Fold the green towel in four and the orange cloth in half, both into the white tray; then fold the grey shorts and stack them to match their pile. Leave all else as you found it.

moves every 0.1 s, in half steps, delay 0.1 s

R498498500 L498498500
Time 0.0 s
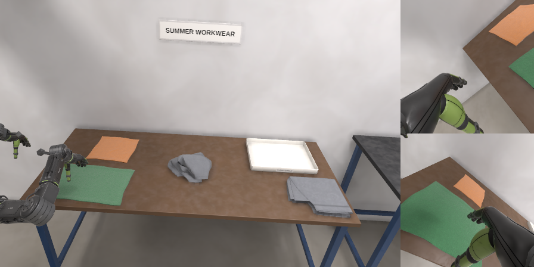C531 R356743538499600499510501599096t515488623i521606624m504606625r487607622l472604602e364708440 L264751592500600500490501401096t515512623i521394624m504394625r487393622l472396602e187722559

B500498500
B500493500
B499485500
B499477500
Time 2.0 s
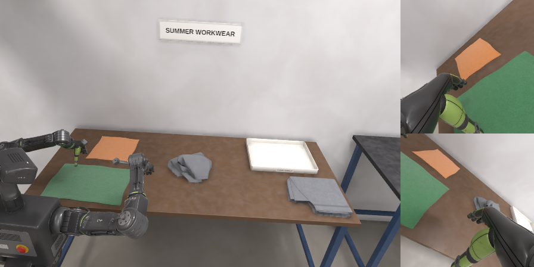C531 R449743526499600499509501600096t515488623i521606624m504606625r487607622l472604602e457708428 L356751579500600500491500400096t515512623i521394624m504394625r487393622l472396602e278722544

B497457500
B498462501
B499468501
B499475500
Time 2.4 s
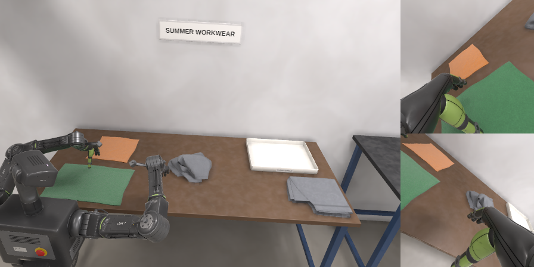C531 R465743523499600499509501600096t515488623i521606624m504606625r487607622l472604602e474708426 L372751576500600501491501400096t515512623i521394624m504394625r487393622l472396602e295722542

B499482500
B499490500
hold
hold
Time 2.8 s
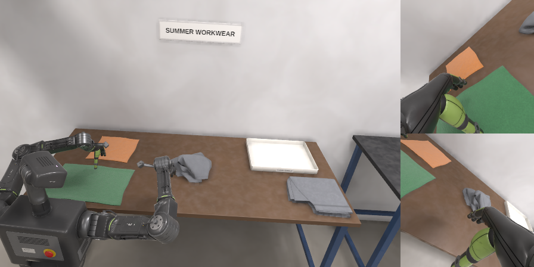C531 R470743522499600499509501600096t515488623i521606624m504606625r487607622l472604602e479708425 L377751575500600501491501400096t515512623i521394624m504394625r487393622l472396602e300722541

hold
hold
hold
hold
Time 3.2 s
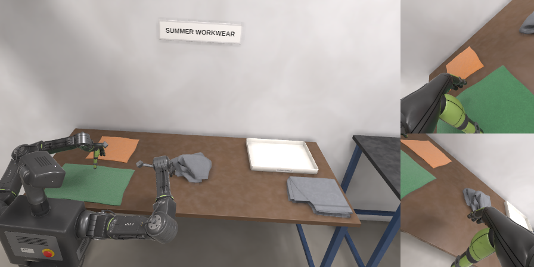C531 R470743522499600499509501600096t515488623i521606624m504606625r487607622l472604602e479708425 L377751575500600500491500400096t515512623i521394624m504394625r487393622l472396602e300722541

hold
hold
L495498503500508500500t500499500i500501500m500501500r500501500l500501500
L495500505500514500500m500501500r500502500l500502501
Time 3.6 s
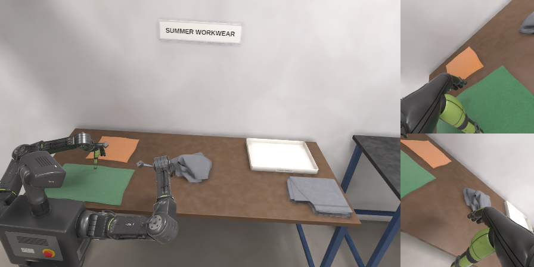C531 R470743522499600499509501600096t515488623i521606624m504606625r487607622l472604602e479708425 L377751576500600501489501401096t515512623i521395624m504394625r487393622l472396602e299722541

L492500506500520500500t500490503i500506502m500505501r500502500
L492500508500522500500t500498501i500502501m500503500r500503500l500501501
L489500510500524500500l500502501
L489500512500528498500t500500499i500502500m500502500r500503500
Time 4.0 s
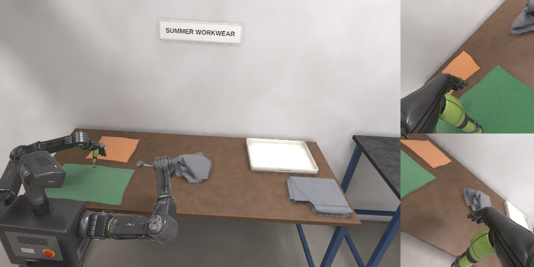C531 R470743522499600499509501600096t515488623i521606624m504606625r487607622l472604602e479708425 L375752578499600501473500404095t515508624i521398625m504398625r488397622l472398604e295724541

L489498512500530498500t500493502i500503501m500501500l500502501
R498498500 L489498512500532500500t500497500i500502500m500504500r500504500l500499500
L489500512498534500500t500493501i500503501m500502500l500502501
L489500514499534498500t500483501i500509501m500504500r500505500l500504502
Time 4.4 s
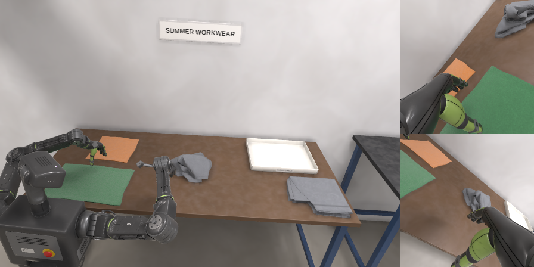C531 R470743522499600499509501600096t515488623i521606624m504606625r487607622l472604602e479708425 L373752580500600500451500413086t515502625i521403627m504401625r488401622l472399604e290728541

L486500515500536498500t500500499i500498499m500504500r500503500l500502501
L486500515500538500500t500502499i500501498m500505500r500504500l500504502
L487500513500538500500t500505499i500494498m500501500r500502500l500502501e490510500
L487500513500538500500t500488500i500499500m500503500r500502500l501503501e488508497
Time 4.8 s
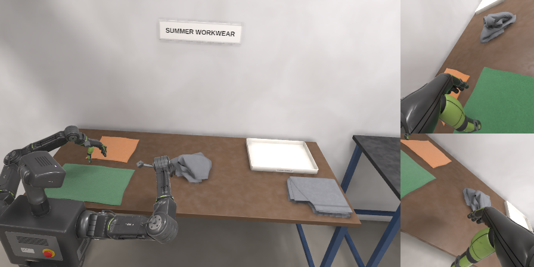C531 R470743522499600499509501600096t515488623i521606624m504606625r487607622l472604602e479708425 L371752584500600500429500429078t515499625i521406627m504405625r488405622l472404607e287731541

L486498515500538498500t500499500i500500499m500504500r500503500l501502501
L486498515500538498500t500499499i500508499m500505500r500505500l500502501
L488498516500538500500i500506498m500504500l500504502
L488500516500538500500t500495500i500496500m500502500l500503501
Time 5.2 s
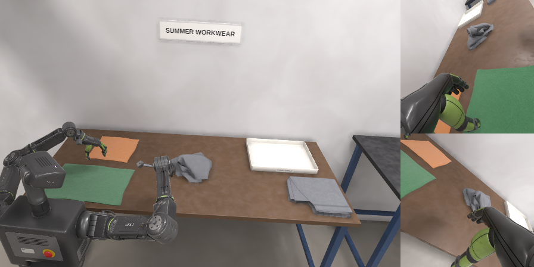C531 R470743522499600499509501600096t515488623i521606624m504606625r487607622l472604602e479709425 L368752587500600500412500452070t515495624i521411626m504410625r488410621l472407608e287733541

L489500514500538498500t501478499i500504501m500507500r500503500l500504501
L487500513502536500500t500495500i500504500m500501500r500505500l500504501
L487498513502534500500t501487498i500513499m500504499
L487500513500532500500t499508500i500501499m500503500r500504500l500504500
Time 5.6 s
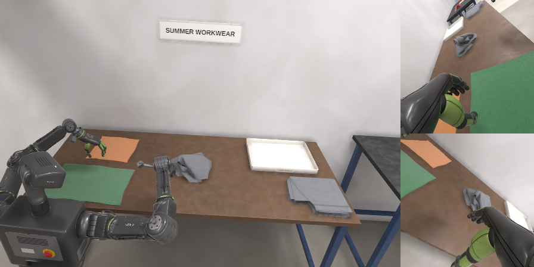C531 R470743522499600499509501600096t515488623i521606624m504606625r487607622l472604602e479709425 L366753590500600500403500477054t516483624i521415626m504413625r488414621l472412609e291735542

L489500512500530500500i500502499
L489500510500530500500t499507501i500501500m500503501r500503500l500503500
L492498508500526500500m500502500
L491498510500524500500i500501500m500500499r500503500l500502500
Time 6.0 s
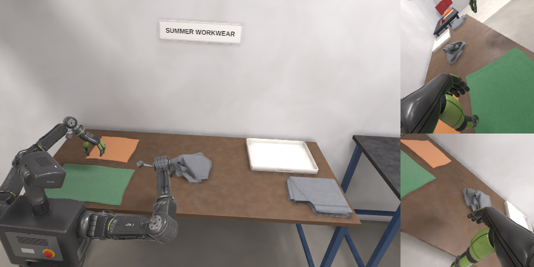C531 R470743522499600499509501600096t515488623i521606624m504606625r487607622l472604602e479709425 L364753593500600499400500498055t515488625i521418625m504418626r488418622l472416609e297734543

L492498508502520500500t501493499i500503500m500502499
L492498506502516500500t500500499i500501500m500501500
L493498503500510500500t501491499i500505500m500504500
Lt500502500i501500500m500501500
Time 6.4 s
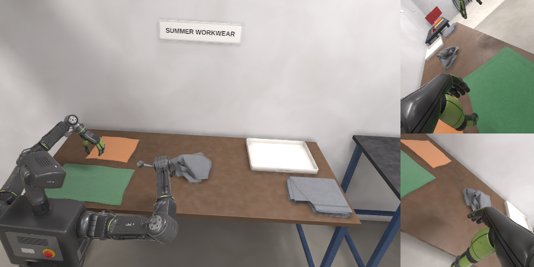C531 R470743522499600499509501600096t515488623i521606624m504606625r487607622l472604602e479709425 L363753594500600499401500511050t515485624i521420625m504420625r488419622l472417609e302732543

L498498500i500499500
Li500498500
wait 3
L497496497
hold
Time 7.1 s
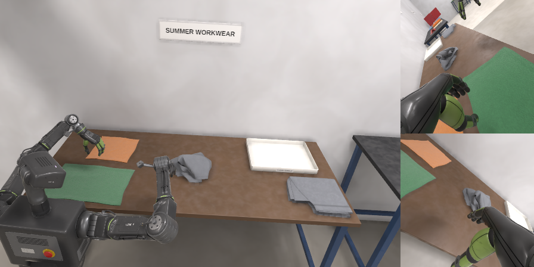C531 R470743522499600499509501600096t515488623i521606624m504606625r487607622l472604602e479709425 L363753594500600499401500511051t515486624i521420625m504420625r488419622l472417609e302732543

hold
hold
L496498499
R498500500
R497504503501498504500
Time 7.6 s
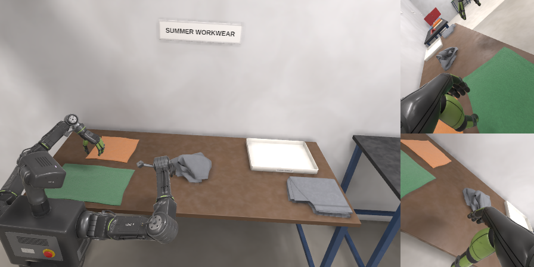C531 R470744523499600499509501600096t515488623i521606624m504606625r487607622l472604602e479709425 L363753594500600499401500511051t515486624i521420625m504420625r488419622l472417609e302732543

R494508507503494507500e517524508
R491512510502492509500e522532513
R488518516502490511500e525540518
R483522521503488513500e527548525
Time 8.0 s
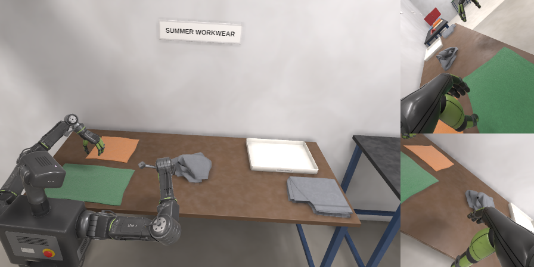C531 R468747525493600501504500600096t515488623i521606624m504606625r487607622l472604602e483715427 L363753594500600499401500511051t515486624i521420625m504420625r488419622l472417609e301732543

R478526524503484513500e530556532
R470526530505480515500e529562542
R463528537505478515500e528564550
R452528540505476515500e525568561
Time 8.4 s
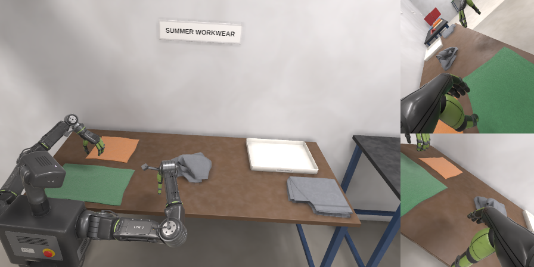C531 R462753532481598502490497599096t515488623i521606624m504606625r487607622l472604602e489728436 L363753594500600499401500511051t515486624i521420625m504420625r488419622l472417609e301732543

R441526544505472515500e521566570
R429524547505468513500
R419522549506464512500
R407516548504462509500e500554598 Le504500501
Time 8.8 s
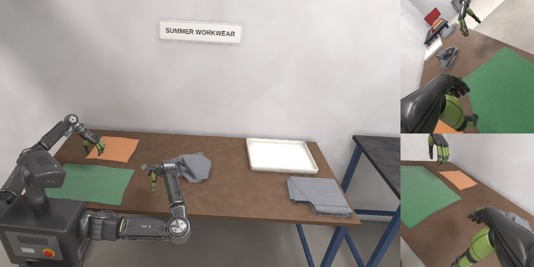C531 R448758542471596499467491594096t515488623i521606624m504606625r487607622l472604602e492742453 L363753594500600499401500511051t515486624i521420625m504420625r488419622l472417609e301732543

R397510546504460507500e490546606
R388502542507458504500e481534609
R383500534508456502500e473522607
R379496527509456498500e465512607
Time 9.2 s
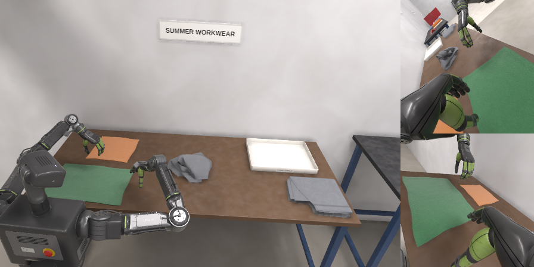C531 R424760551469595493440486579096t515488623i521606624m504606625r487607622l472604602e488749477 L362753594500600499401500511051t515486624i521420625m504420625r488419622l472417609e301732543

R376492520509456496500e454504608
R376490512510458492500e447500603
R378488503511458490500e443488596
R386488496511460488500e441480585
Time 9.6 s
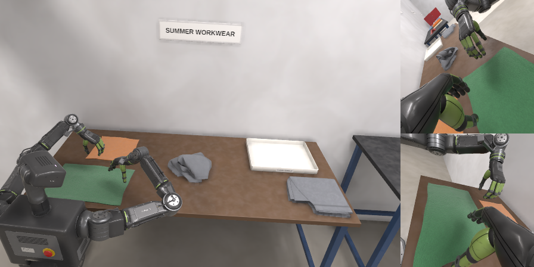C531 R399759554477597491417486554096t515488623i521606624m504606625r487607622l472604602e477749499 L363753594500600499401500511051t515486624i521420625m504420625r488419622l472417609e301732543

R396490490511462488500e439476576
R403492486511466488500e439474566 Le499496498
R413492484511470486500e444472555
R424494482511472486500e444474548
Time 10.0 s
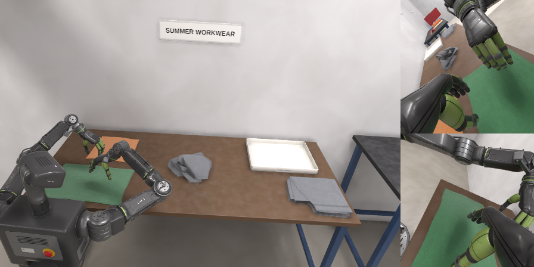C531 R378757552489599494405491530096t515488623i521606624m504606625r487607622l472604602e465743514 L362753594500600499401500511051t515486624i521420625m504420625r488419622l472417609e301731543

R435498481509476488500e448474539
R446498483507480489500e458478529
R459498484506484491500e464480522
R468496486505488495500
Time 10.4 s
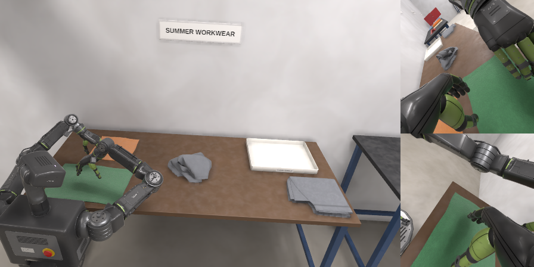C531 R367757549498600498401499514096t515488623i521606624m504606625r487607622l472604602e455738521 L362753594500600499401500511051t515486624i521420625m504420625r488419622l472417609e301732543

R479498491503492497500
R491498496
hold
hold
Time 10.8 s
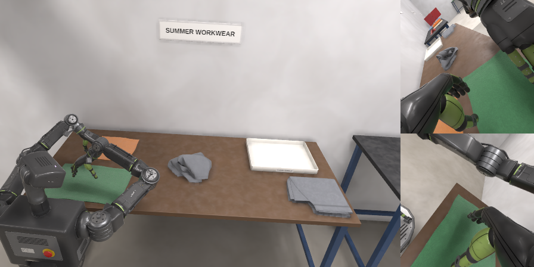C531 R364757548500600500401500510096t515488623i521606624m504606625r487607622l472604602e453737522 L362753594500600499401500511051t515486624i521420625m504420625r488419622l472417609e301732543

hold
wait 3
R499496496
hold
hold
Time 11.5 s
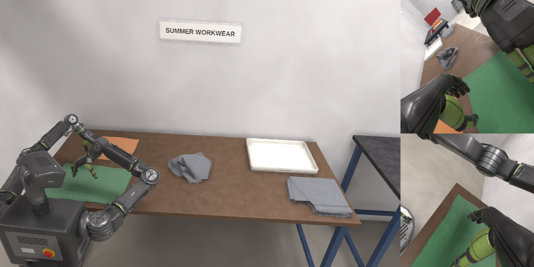C531 R364757548500600500401500511096t515488623i521606624m504606625r487607622l472604602e453737522 L362753594500600499401500511051t515486624i521420625m504420625r488419622l472417609e301732543

hold
R496506499t500503501i500498501m500499500r500498500l500499501 L499508498
R494516499t500511503i500494502m500497501r500495500l500497502 L499518498
R492524498t500504501i500498500m500499500 L498526500
R492526500t500516503i500491502m500494500r500494500l500495503 L496530499
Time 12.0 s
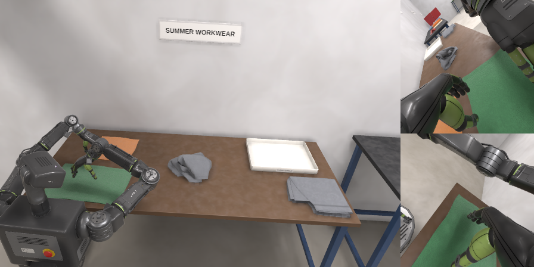C531 R363760548500600500401500511094t515494625i521602625m504605626r488603622l472602603e452738522 L362756594500600499401500511051t515486624i521420625m504420625r488419622l472417609e300734543

R490530500t500501500i500499500m500497500l500497501 L496534499
R488534499t500501499i500495499m500491500r500495500l500497502 L496538499
R488536499m500496500r500495500 L496540499
R488536499t500505499i500496498m500491500r500495500l501494503 L496542499
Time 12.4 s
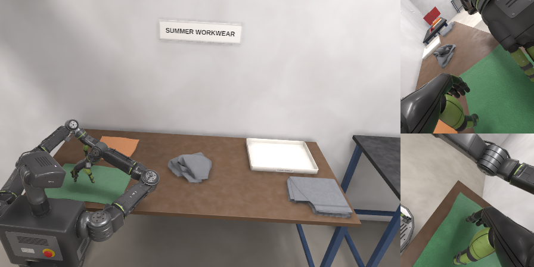C531 R361767548500600499401500511082t515499625i521593627m504598626r488597622l472598605e452743523 L362764595500600499401500511051t515486624i521420625m504420625r488419622l472417609e298740543

R488538499502500500500t500503500i500500499m500496500r500495500l501494503 L496542499
R488538499t500508500i500497500m500491500r500495500l501492503 L496542499e488522497
R488536499t500503500i500496500m500495500r500495500l500496501 L496542499e490522498
R488534499t500508500i500491500m500495500r500495500l500493501 L496538499e492518498
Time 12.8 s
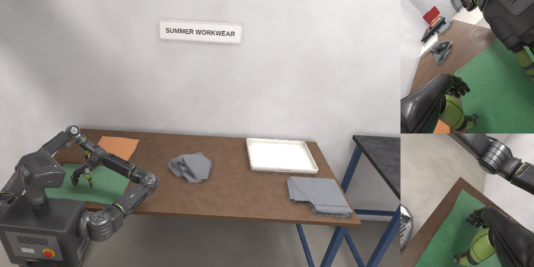C531 R359775548500600500401500511071t515504625i521590626m504589626r488591622l473590609e451746523 L361773595500600499401500511051t515486624i521420625m504420625r488419622l472417609e295745543

R490534498t500503500i500496500m500495500r500495500 L496538499
R492526500t500503500i500496500m500495500r500495500l500495500 L496530499
R494524501t500502500i500496500m500495500r500495500 L496528499
R494520499t500503500m500496500r500496500 L498520500
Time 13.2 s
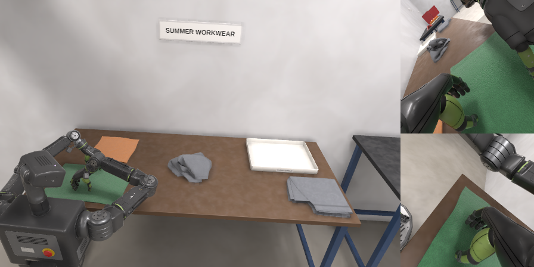C531 R357782549500600500401500511060t515509625i521584626m504583626r488584622l473583609e450750523 L360782595499600499401500511051t515486624i521420625m504420625r488419622l472417609e294749543

L500512500
R499500498t500503500 L500502498
Rt500507499i500495499m500497499
Rt500502500i500499500m500500499
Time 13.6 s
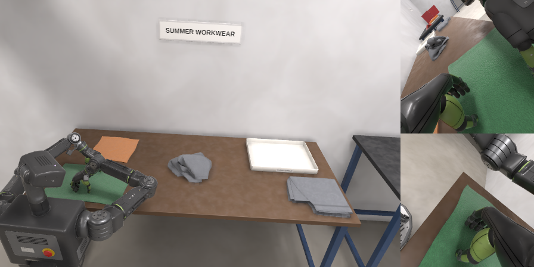C531 R356784549500600500401500511053t515512625i521581626m504580626r488581622l473583609e450751523 L360784595499600499401500511051t515486624i521420625m504420625r488419622l472417609e294750543

Ri500501500m500501500
Rt500498500
hold
L500496498
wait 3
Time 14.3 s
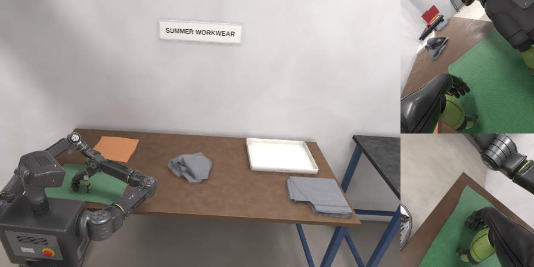C531 R356784548500600500401500511052t515513624i521580625m504581625r488581622l473583609e450751523 L360784595500600499401500511051t515486624i521420625m504420625r488419622l472417609e294750543

R500502498 L500502498500500498500
R500504498 L502506499
R500508498 L502508499
R501508496 L502510499
R501508496 L502510499502500500500
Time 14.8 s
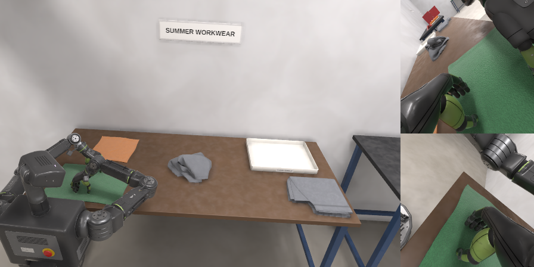C531 R356786548500600500401500511052t515513624i521580625m504581625r488581622l473583609e450752523 L360785595500600500401500511051t515486624i521420625m504420625r488419622l472417609e294751542

R499506496 L502508499
hold
hold
R500502498
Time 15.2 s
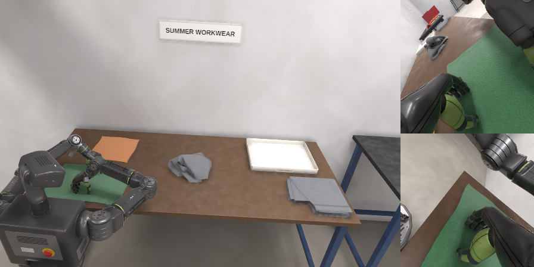C531 R356786548499600500401499511052t515513624i521580625m504580625r488581622l473583609e450752523 L361787595500600500401500511051t515486624i521420625m504420625r488419622l472417609e294752542

hold
hold
L499502498
L499504498
Ri501500500
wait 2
Rt501506500i500497500m500498500r500494500l500494500 Lt500495500i500503500m500501500r500506500l500506500
Rt501517498i499492499m500496499 Lt501485499i500507500m500503500
Rt502527495i499486498m500493499r500495500 Lt501476496i500512498m500506499
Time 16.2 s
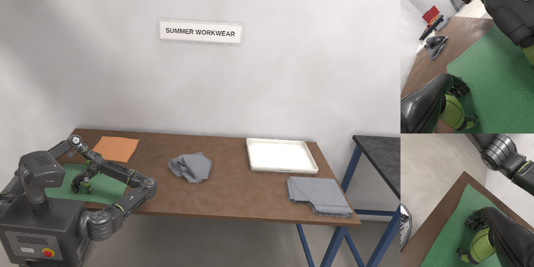C531 R356786548499600500401499511049t515516624i521579625m504580625r488578622l473579609e450752523 L361787595500600500401500511049t515485624i521421625m504420625r488422622l472421609e294752542

Ri500487498m500492499r500496500l500496500 Lt501479496i500512498m500507499r500503500l500503500
Rt501512497i500491499m500493499r500494500l500494500 Li500509498m500507499r500505500l500505500
Rt500500501i500496500m500495500r500492500l500493500 Lt500499500i500504500m500505500r500507500l500507500
Rt499496502i500499501r500495500 Lt500503502m500502501r500505500l500505500
